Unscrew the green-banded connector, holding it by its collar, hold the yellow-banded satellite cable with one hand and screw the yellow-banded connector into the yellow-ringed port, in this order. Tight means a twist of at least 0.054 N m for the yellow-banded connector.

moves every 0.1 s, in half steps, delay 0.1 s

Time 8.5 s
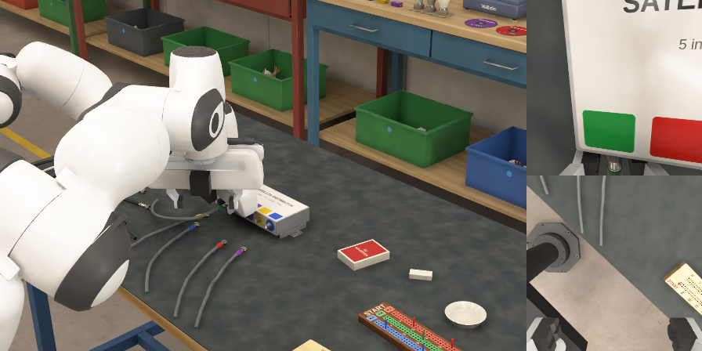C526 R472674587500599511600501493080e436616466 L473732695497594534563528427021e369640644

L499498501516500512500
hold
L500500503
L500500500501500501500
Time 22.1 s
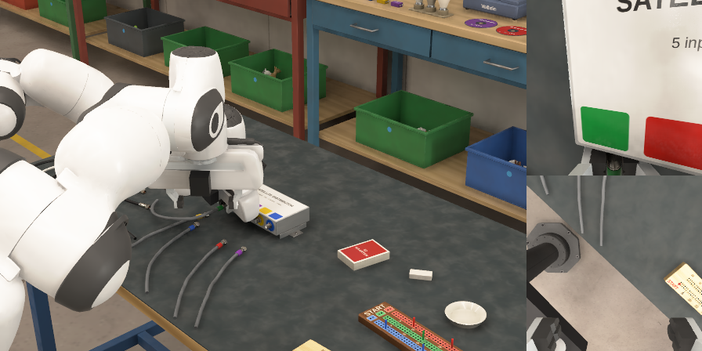C526 R472674587500599511600501493080e436616466 L473731695502595530564522426011e368639644

L502504496437500446500
L502502496439500448500
L502502496448498455500e451506586
L501500499467498473500
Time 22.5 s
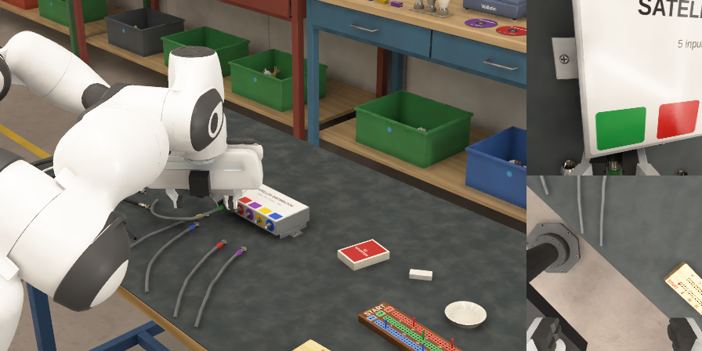C526 R472674586500599512600501493080e436616466 L474731694540591486560463429011e356635662

L501500499488498490500
hold
R501500499 L501500499500500500500
R500500500 L500500500500500500510
hold
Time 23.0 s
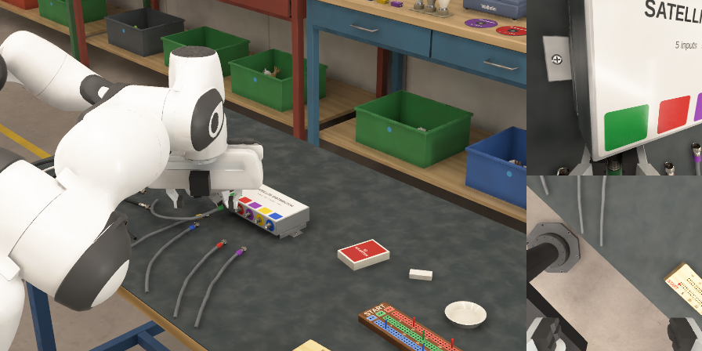C526 R472674587500599511600501493080e436616466 L474731694544588482559456432011e354636665

hold
hold
hold
L500502500509500510500
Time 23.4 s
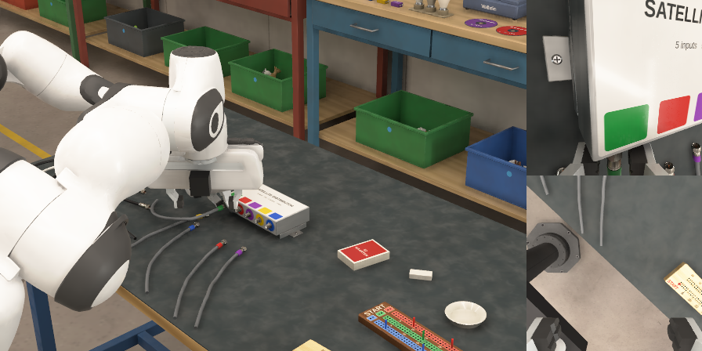C526 R472674587500599511600501493080e436616466 L474731694544588482559456432021e354636665

L499502501530500527500
L500500497546502539500
L500498497556502546500
L500498503557500548500
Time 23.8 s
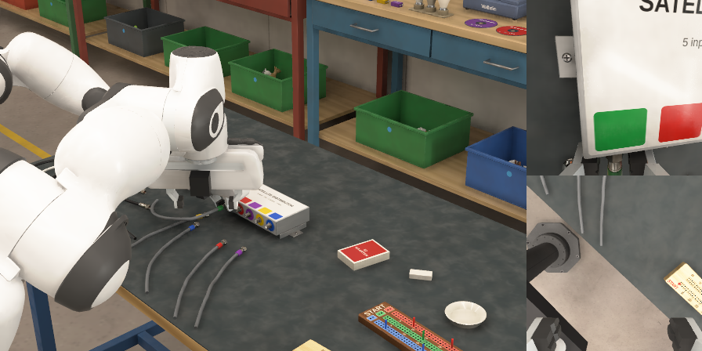C526 R472674587500599511600501493080e436616466 L473732694519598509565495424021e362635651

L501496501553500543500
L499496501542500534500
L500498500529500523486
L500498500516500512500
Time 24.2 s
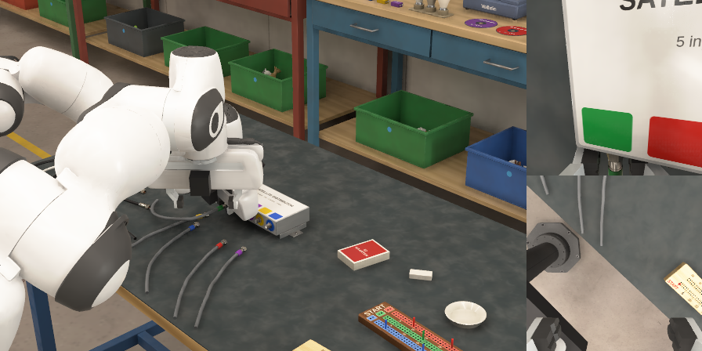C526 R472674586500599511600501493080e436616466 L473731695494592539561534429021e370641641

hold
hold
hold
L500502500488500490500
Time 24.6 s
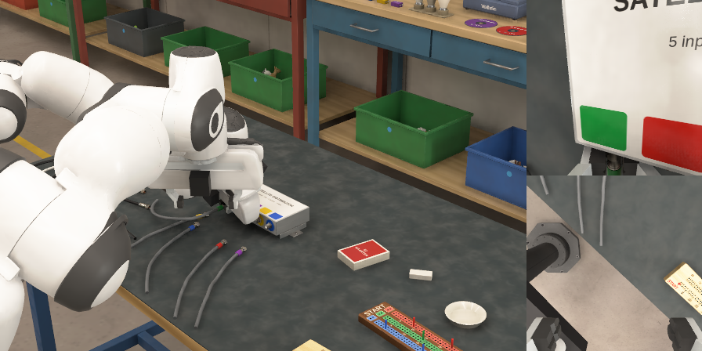C526 R473674586500599511600501493080e436616466 L473731695493591540561536429011e371642640

L501502499466500472500
L500504497447500457500
L502504496436500448500
L502502496439498448500
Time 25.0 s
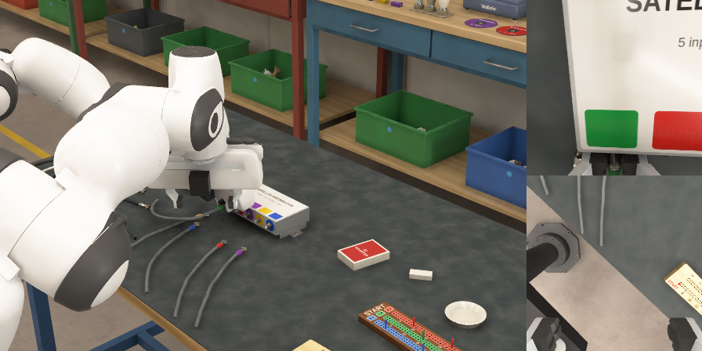C526 R472674586500599511600501493080e436616466 L473731694522597505564489424011e362635653

L503500497450496457510
L501500499469498472500
L501500499488498490500
hold
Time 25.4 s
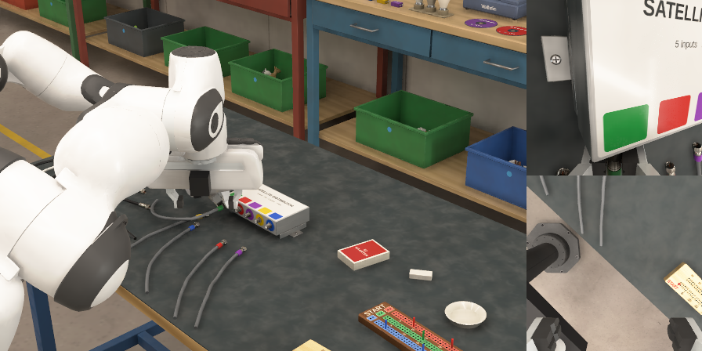C526 R472674587500599511600501493080e436616466 L474731694544588481558456432011e355636665

R501500499
hold
R500500500 L500498500
L500500500511500509500
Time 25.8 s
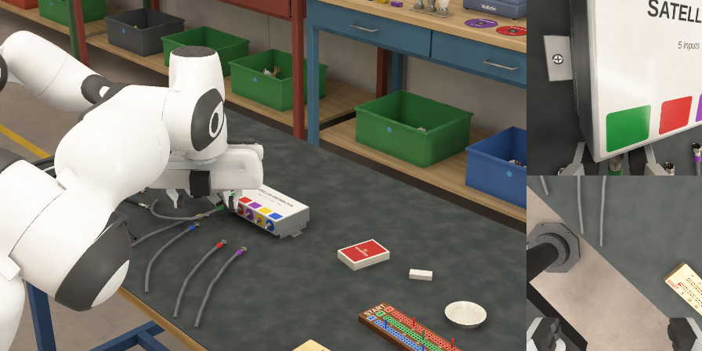C526 R472674587500599511600501493080e436616466 L474731694544588481559456432021e355636664

L499502501530500527500
L500502497546502539500
R501500499 L500500500556502546500
L497498503557500548500
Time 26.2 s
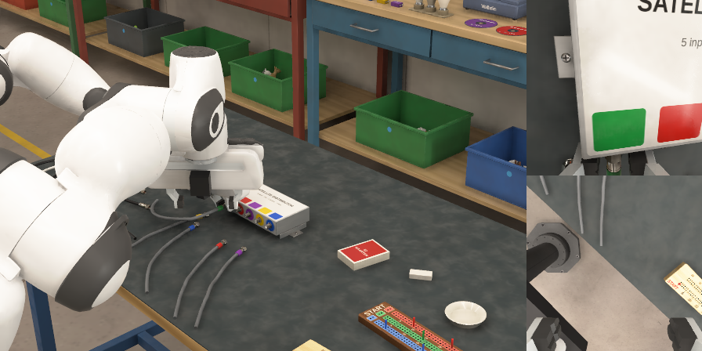C526 R472674587500599511600501493080e437616466 L473732694519598509565495424021e363636651

R499500499 L499496501553500543500
L499498501542500534500
L500500503529498523486
L500498503516498512500
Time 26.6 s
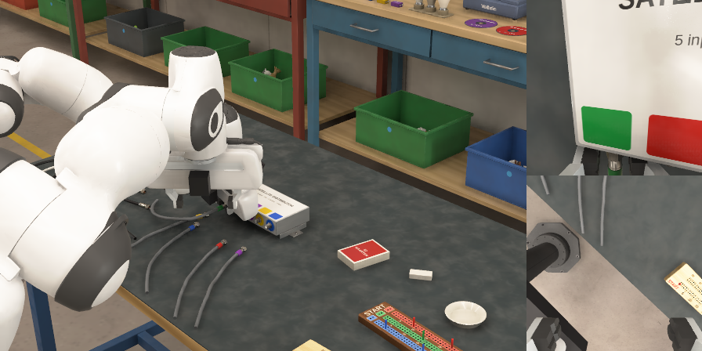C526 R472674586500599511600501493080e436616466 L473731695494592539562534429021e370641640

R501500501 L500500500
hold
R500500500
hold
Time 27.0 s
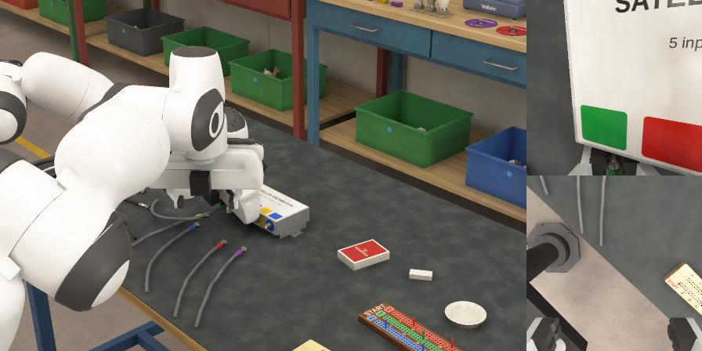C526 R472674586500599511600501493080e436616466 L473731695492591541561537430011e371642639

hold
L500504500486500491500
L499506499464502473500
L499506499447500457500e452462569
